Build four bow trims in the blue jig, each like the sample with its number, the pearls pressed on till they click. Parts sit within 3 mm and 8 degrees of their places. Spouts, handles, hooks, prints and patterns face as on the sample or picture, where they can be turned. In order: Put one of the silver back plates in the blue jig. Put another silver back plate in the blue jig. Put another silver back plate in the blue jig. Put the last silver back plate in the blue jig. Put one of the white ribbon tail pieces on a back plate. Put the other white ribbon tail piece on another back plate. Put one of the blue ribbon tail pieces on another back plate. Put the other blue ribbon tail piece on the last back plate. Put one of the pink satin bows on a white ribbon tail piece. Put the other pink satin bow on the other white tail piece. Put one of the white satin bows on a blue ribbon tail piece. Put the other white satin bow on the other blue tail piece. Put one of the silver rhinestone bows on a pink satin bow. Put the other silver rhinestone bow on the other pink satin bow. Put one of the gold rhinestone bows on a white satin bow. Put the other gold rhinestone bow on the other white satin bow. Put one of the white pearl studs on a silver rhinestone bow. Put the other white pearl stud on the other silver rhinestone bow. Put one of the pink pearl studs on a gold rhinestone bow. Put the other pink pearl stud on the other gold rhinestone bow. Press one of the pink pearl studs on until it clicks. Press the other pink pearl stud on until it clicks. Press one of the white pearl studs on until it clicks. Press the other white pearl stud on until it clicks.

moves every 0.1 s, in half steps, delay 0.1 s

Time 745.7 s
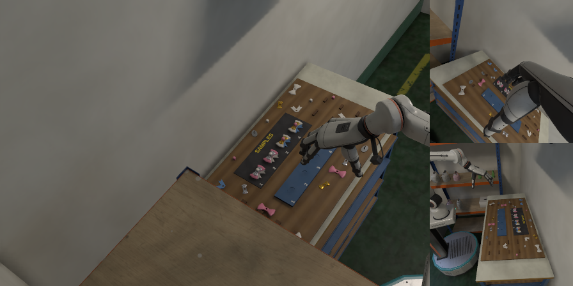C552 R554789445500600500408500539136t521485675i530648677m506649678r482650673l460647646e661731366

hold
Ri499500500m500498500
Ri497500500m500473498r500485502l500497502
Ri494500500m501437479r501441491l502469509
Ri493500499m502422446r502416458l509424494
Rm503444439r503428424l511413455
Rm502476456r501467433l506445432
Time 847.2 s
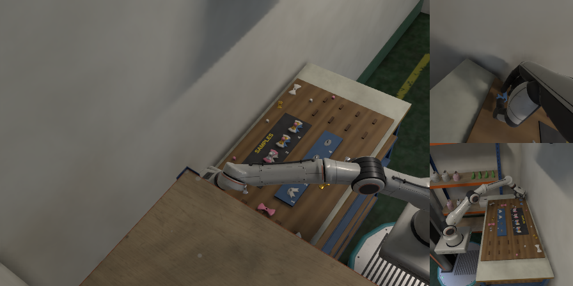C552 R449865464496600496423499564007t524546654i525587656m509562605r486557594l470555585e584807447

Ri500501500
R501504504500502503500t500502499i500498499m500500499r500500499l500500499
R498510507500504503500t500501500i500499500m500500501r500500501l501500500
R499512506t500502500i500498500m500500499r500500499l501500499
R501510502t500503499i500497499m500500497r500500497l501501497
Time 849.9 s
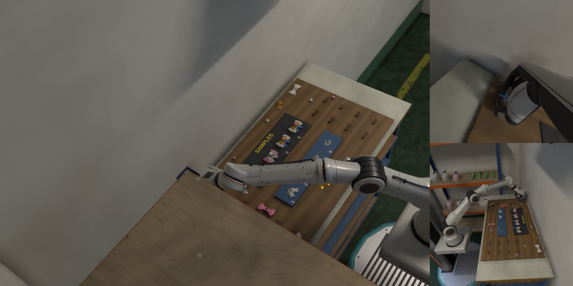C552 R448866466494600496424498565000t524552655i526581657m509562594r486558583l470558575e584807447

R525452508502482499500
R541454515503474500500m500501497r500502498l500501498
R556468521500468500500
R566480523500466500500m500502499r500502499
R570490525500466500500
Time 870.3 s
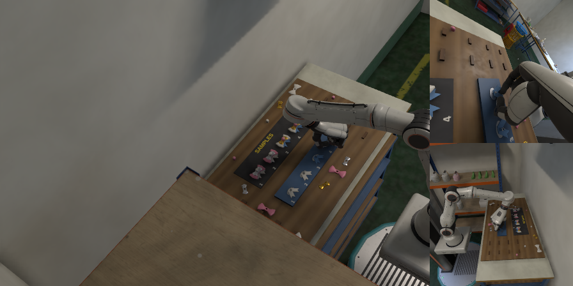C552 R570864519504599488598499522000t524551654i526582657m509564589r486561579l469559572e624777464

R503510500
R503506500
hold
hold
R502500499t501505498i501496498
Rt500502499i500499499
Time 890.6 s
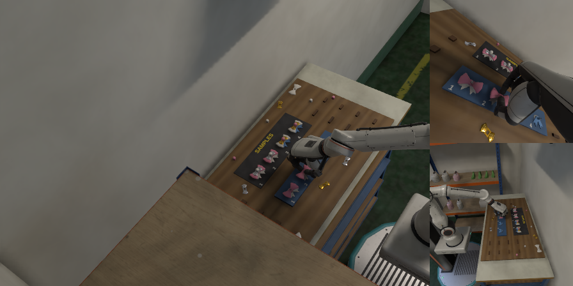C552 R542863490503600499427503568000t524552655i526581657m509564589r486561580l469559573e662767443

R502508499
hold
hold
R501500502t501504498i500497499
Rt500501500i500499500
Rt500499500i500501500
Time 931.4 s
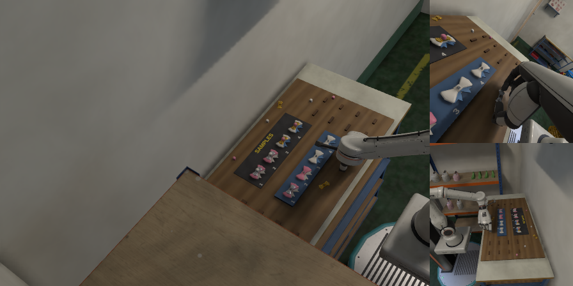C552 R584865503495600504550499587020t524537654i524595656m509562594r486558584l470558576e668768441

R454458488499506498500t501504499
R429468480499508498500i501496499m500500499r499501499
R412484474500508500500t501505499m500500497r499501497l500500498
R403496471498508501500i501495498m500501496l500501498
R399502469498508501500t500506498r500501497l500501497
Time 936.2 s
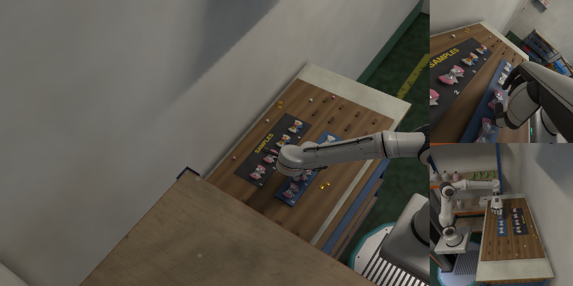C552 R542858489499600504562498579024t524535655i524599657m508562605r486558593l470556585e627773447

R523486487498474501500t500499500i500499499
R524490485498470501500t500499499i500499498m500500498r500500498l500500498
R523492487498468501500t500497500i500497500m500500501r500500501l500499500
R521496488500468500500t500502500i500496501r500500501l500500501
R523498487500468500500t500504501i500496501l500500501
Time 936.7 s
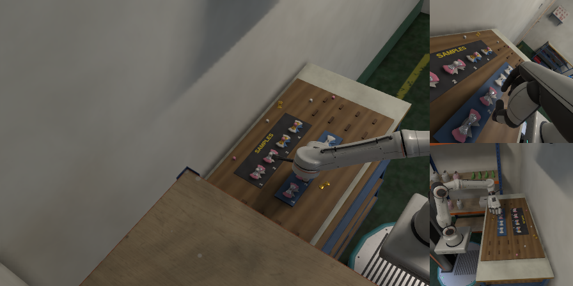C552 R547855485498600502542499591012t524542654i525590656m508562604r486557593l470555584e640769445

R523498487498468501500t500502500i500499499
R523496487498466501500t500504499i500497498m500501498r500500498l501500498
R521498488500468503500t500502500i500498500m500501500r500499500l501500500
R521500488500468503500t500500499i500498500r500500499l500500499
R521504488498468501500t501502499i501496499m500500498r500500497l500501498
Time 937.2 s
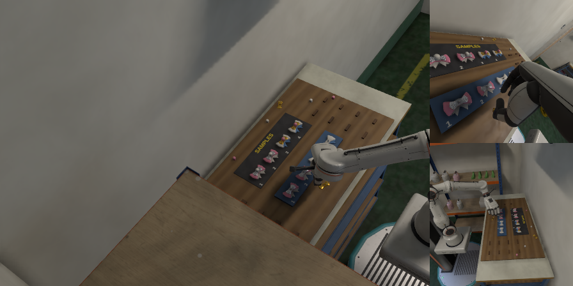C552 R553855482497600501511499599006t524546654i525587656m509562604r486557593l470555584e657767444

R521504488498468501500t500499500i500499500m500500501r500500501l500500501
R520508489500468503500t500502500i500498499m501500500r500501500l501500500
R518510490500468503500t499500501i499501501m500500503r500500502l500500502
R516514492500468503500
R515518493500468503500
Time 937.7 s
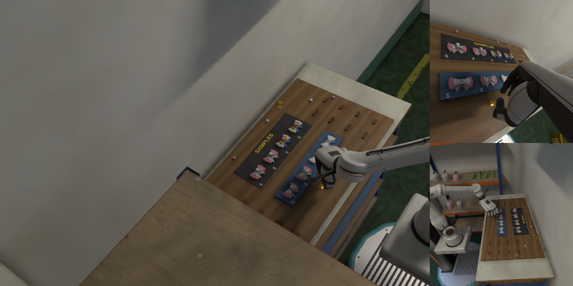C552 R558857478495600500480499598004t524547654i525585656m509562604r486557593l470556584e672768443

R511524494500472503500
R507530496500480503500
R504526499498488501500
R503512500
hold
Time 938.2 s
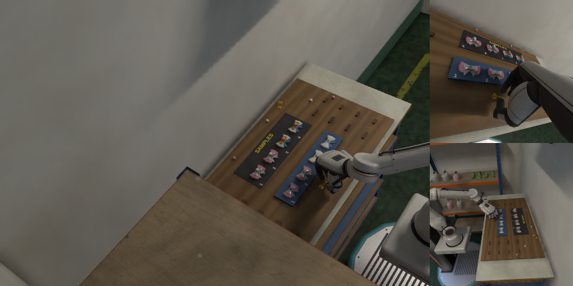C552 R560864477494600498458499591005t524547654i525586657m509561606r486557594l469556585e680770442

hold
R498506504501500502500t500502500i500498499
R498514507t501504499i501496498m500500497r500500498l501500498
R499514506t500501500i500498499m500501500r499500500l501500500
R500510503t500502499i500497499m500500498r500500499l501500499
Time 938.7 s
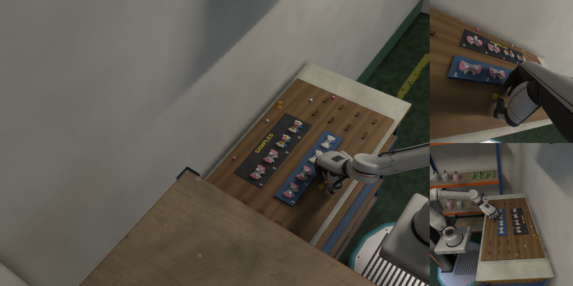C552 R560866477494600499458499591003t524549654i525585656m509561605r486557593l469556584e680770442

R501510502t500499501i500501501m500500502r500500501l500500501
R501510502
R501510502r500500501
R500508500
hold
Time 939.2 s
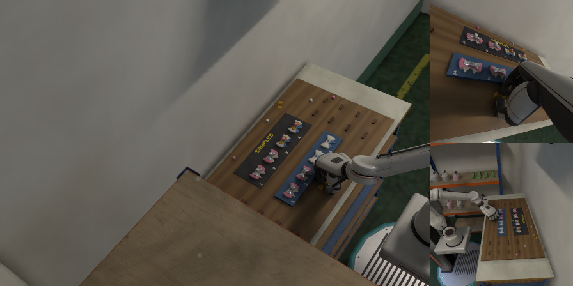C552 R560869478494600499458498591002t524549655i526584657m509561605r486557593l470556585e678770442

hold
Rt500503500i500497500
Rt500505500i500495500
hold
Rt500504500i500495500
R503502500t500500499i500499499
Rt501502498i501497498m500500498r500500498l501500498
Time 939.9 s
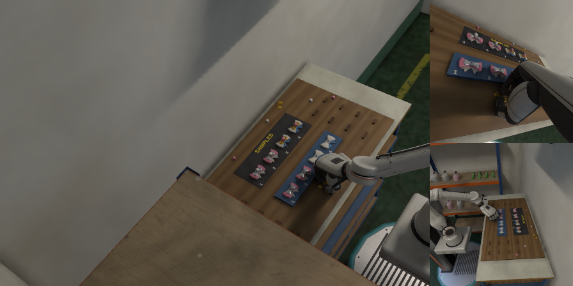C552 R559869478493600499458498591000t524553655i526582657m509561605r486557594l470556585e678770442

Rt501504497i501495497m500499495r500500496l501500496
Rt501505497i501494497r500500496
R500500500m500500495r500500496l501501496
R500494500m500500495r500500496l501501496
R500486500i501494498r500501496
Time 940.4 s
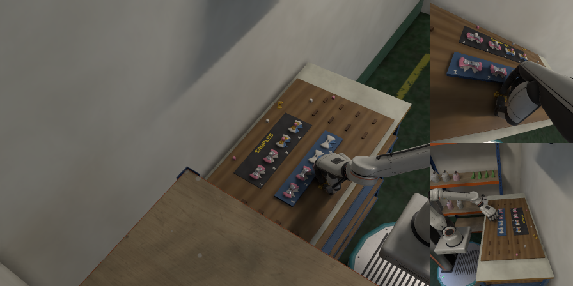C552 R560869478493600499458498591000t524552654i526581656m509561600r486557589l470556581e678770442

R501478502m500500496r500501496l500501497
R501472502500498500500m500500496r500501496l500501497
R500462510500494500500
R497454521500488500500m500501496r499501496l500501497
R494456543500480500500
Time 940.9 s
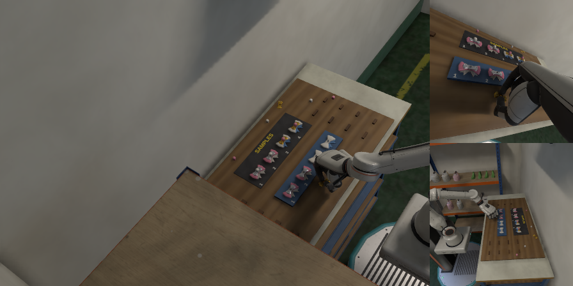C552 R560863478493600499456498590000t525552654i526581657m509561593r486558583l470558575e681770442

R492464566500472500500
R491478580500470500500m500502498r500502499l500501499
R491492587500468500500
R492502582501472502500
R493508576503476503500r499502499
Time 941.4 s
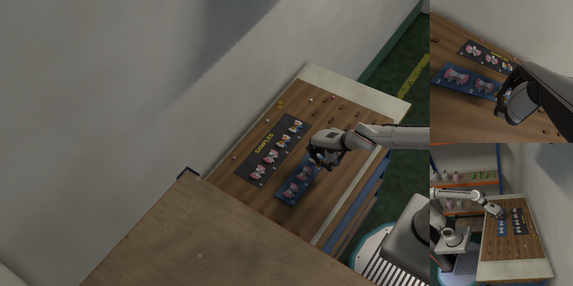C552 R557856495496600496435500576000t525552654i526581657m509564590r486560580l469560573e678770435

R496518555503484503500
R500526531
R502522512
R503510503501500502500
hold
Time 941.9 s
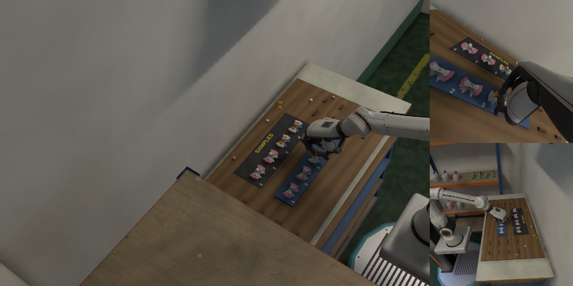C552 R556860507495600496426499567000t525552654i526581657m509564589r485561580l469560573e669768436

hold
R502502499502498506500
R502504499503496510500
R503506500501498507500
R501506502
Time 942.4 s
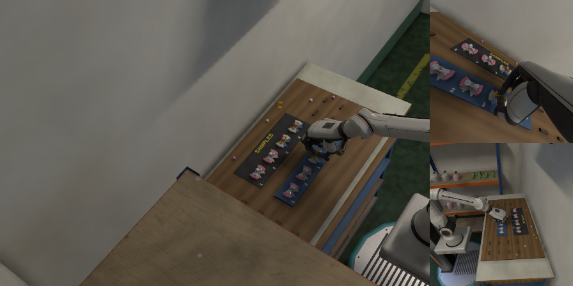C552 R556861507491600497425495565000t525552654i526581657m509564589r485561580l469560573e671769435

R501508502
R500508500
R500506500
R502506499
R503504500
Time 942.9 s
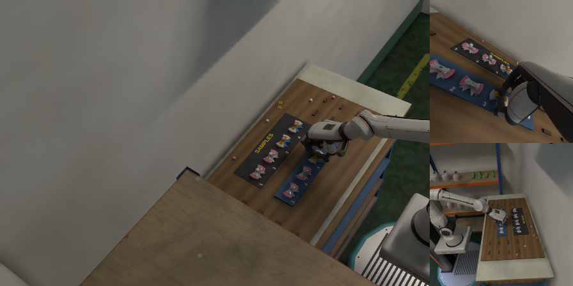C552 R555863508490599497425494565000t525552654i526581657m509564589r485561580l469560573e670769435

R501504502
hold
hold
hold
Rt500503499i500497498
R502500499t500501500i500499500
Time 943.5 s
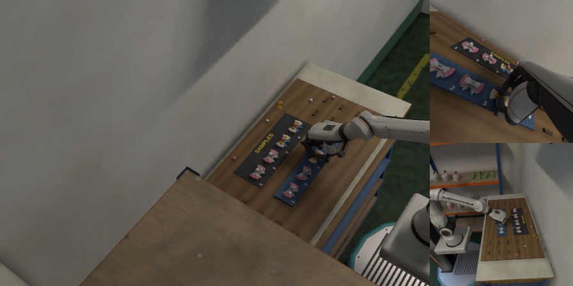C552 R556864508490599497425494565000t525552654i526581657m509564589r485561580l469560573e670768436

Rt500499500i500501500
Rt500498500i500502500
Rt500497500i500503500
R501496502t500493500i499507500m500499506r500497504l501497503
R501488502t500488501i499512500m500499508r501496505l500498504
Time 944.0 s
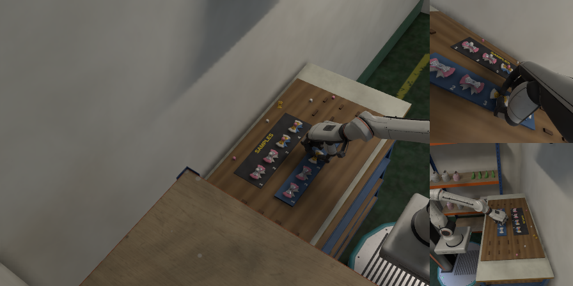C552 R556864507490599497425494565002t524550655i526583657m509564589r485561580l469560573e670768436

R501480502t499484502i498515499m500499508r500498509l501497508
R498472507500502500500m499500508r500499506l501499505
R494466515500504500500t499494500i499506500m499499508
R485468535499514498500t500499498r500500503l501500502
R477476557499524498500r500500503l500500502
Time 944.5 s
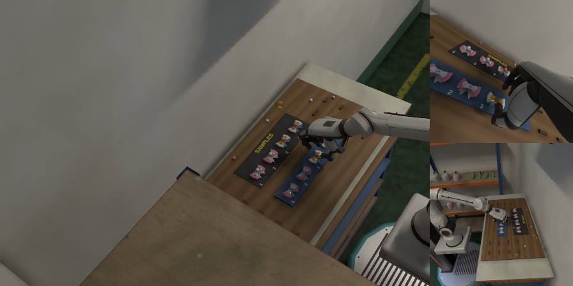C552 R555858509490599497426494566026t523533656i524599656m509562602r486557589l469556580e670769435

R471488575499530498500m500500501r500500503l500500502
R468494584499534498500r500500503l500500502
R466498588500536497500l501500502
R464500589500536497500
R464502589502536499500r500500501l501499501
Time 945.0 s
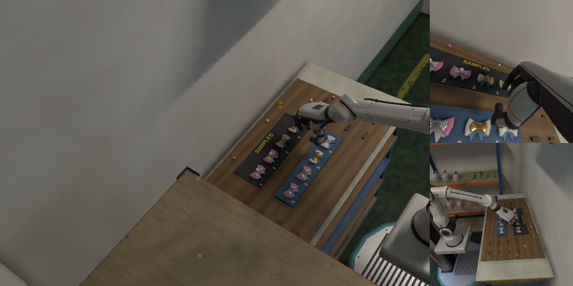C552 R547854529491600497447498585026t524533654i524600656m508562605r486557593l469556583e656767446

R466500588502536499500
R466500588502536499500
R466500588503536497500
R466500588503536497500
R467500589503538500500
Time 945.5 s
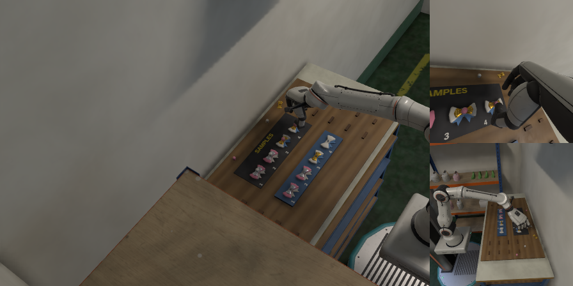C552 R538855553493600499478500598026t524533654i524600656m508562605r486557594l470555584e636772461

R467504586503536500500
R469508585502534499500
R471520575502532499500
R477532560503528500500
R485540535503518500500
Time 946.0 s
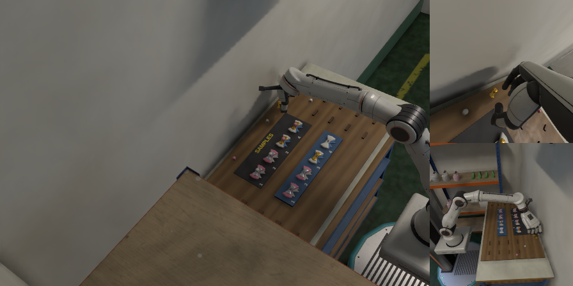C552 R529857576494600500511500599026t524533654i524600656m508562605r486557594l470555584e615786478

R494538515503508500500
R500522503
hold
hold
hold
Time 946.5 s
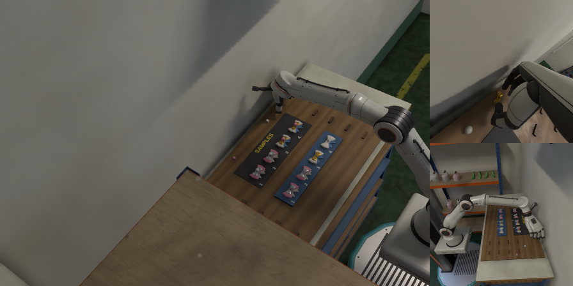C552 R527864581494600502520499598026t524533654i524600656m508562605r486557594l470555584e610792482

hold
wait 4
R506506501
R508512504500502500500
R505512503
R501510502
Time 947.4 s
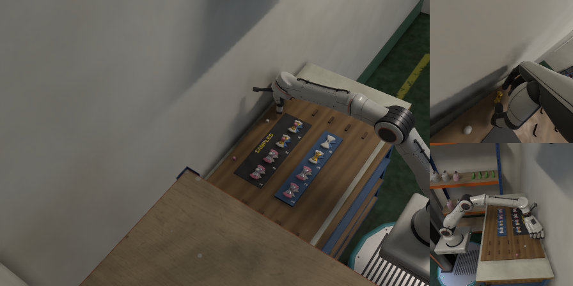C552 R527866581494600502520499598026t524533654i524600656m508562605r486557594l470555584e610792482

R502508499
R502508499
R502508499
R502508499
hold
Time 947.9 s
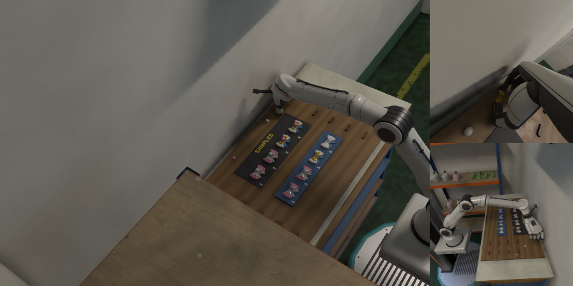C552 R527869582494600502521499598026t524533654i524600656m508562605r486557594l470555584e610792483

R502502499
hold
hold
Rt500506500i500495500
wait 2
Rt501503500i501495500
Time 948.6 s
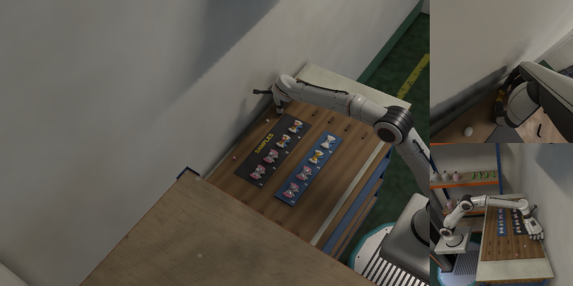C552 R527869582494600503521499598019t524538654i524597656m508562605r486557594l470555584e610792483

Rt500498500i500499500
Rt500500499i500497499m500500499r500500498l500501499
Rt500503498i501495498m501500495r500500496l501500496
Rt500505498i501494498r500500496l501501496
R502496499m500500495r500500496l501501496
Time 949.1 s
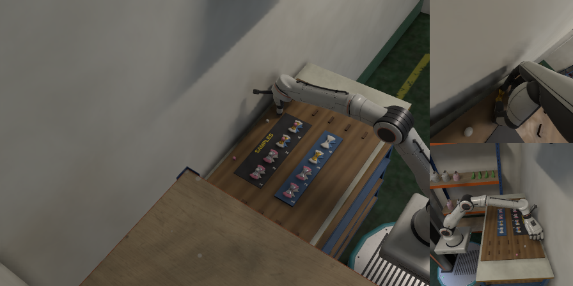C552 R527869582494600503521499598019t524538654i524596656m509562602r486557591l470556582e610792483

R502490499m500500496r500500496l501501496
R502480499t501504499i501495499m500500496r500500496
R502470499t500502500i500497500m500500496r500501496l500501497
R506460495500502500500i500498500m500500496r500501496l500501497
R511452485500506500500m500501497
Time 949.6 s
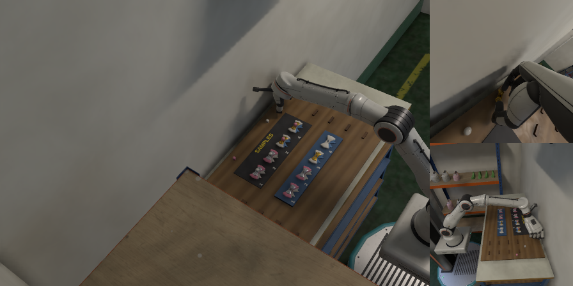C552 R527865582494600502521499598019t524538654i524595656m509562595r486557585l470557577e610792483

R526452466499510498500m500501499r499502499l500500499
R542462444499512498500m500501501l500500501
R557476427500516500500
R565488415499518498500t501503499i501497499l501500500
R566496410499520498500m500500498r500501498l501500499
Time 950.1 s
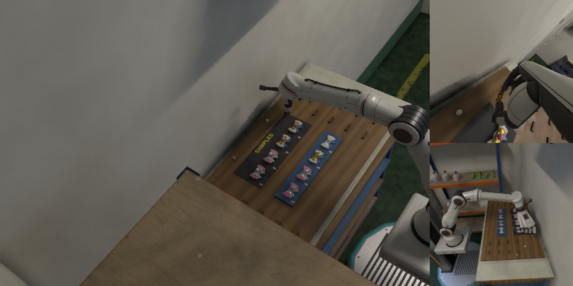C552 R538855568494600504532499595020t524538654i524595657m509563594r485559584l469558576e618783474

R567498409499520498500t501504499i501496498m500500497r500501497l500501498
R567498411497520497500t500505499i500495498m500501496r500501497l500501498
R568498410497520497500r500501497l500501498
R567500411497520497500m500501498r500501498
R567500411497518497500t501506498i501495498
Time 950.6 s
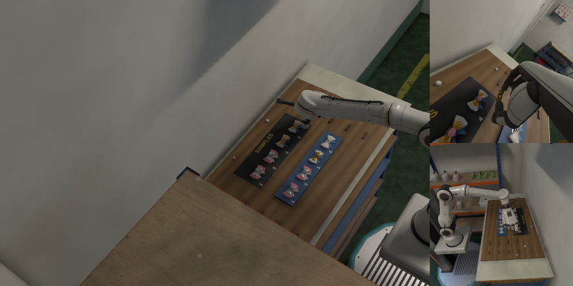C552 R555855544494600505549498587020t524538655i524595656m509564590r486560580l469559573e633772459

R562502418497516497500
R554506430497514497500
R541516449497512497500
R524526470
R511526485
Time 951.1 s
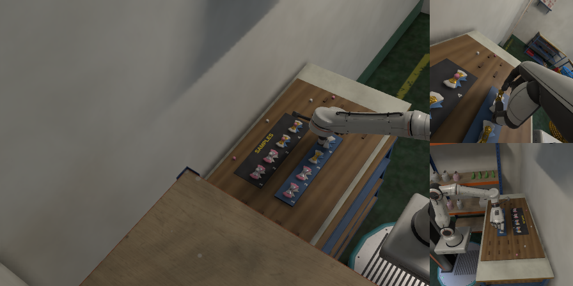C552 R569857526495600506560498580020t524538655i524595656m509564589r486561580l469559573e646768450

R506514495496502498500t500505498i500496498
Rt500503499i500498499
Rt500502499m500499502r500500501l501499501
Rm500499503r500499503l501499502
R499500498499504498500m500499504l501499503
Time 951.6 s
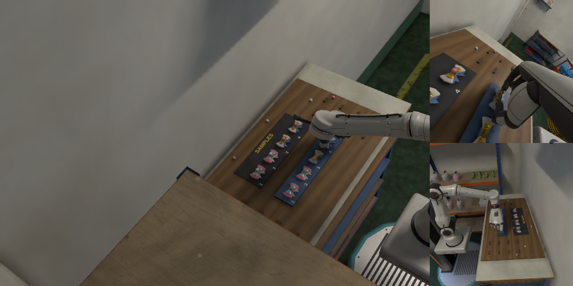C552 R570860525496600505560499580020t524538655i524595656m509564590r486561581l469559573e646768450

R499502496496512495500m500499503r500499502
R499504496495512494500
R500508497r500500501
R502510499
R503508500
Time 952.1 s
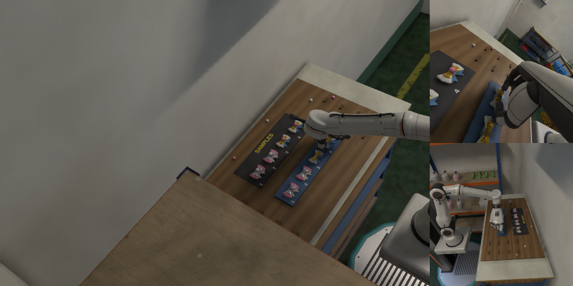C552 R570861524500600502565499576019t524538655i524595656m509562594r486559584l469558576e642769452

R503506500
R503504500m500500501
R503504500l501500501
R500504500
R500502500
